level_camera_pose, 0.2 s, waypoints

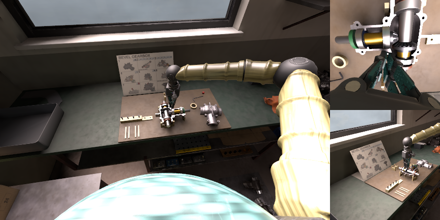R 48 643 621, 0 100 -1, -98 0 20, 5. Base. Head -2 49. Camera 738, 0 75 66, 100 0 0
R512661405500600499402500520005 B500500500 E500500

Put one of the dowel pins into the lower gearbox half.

R512663405500600499402500520012 E504500
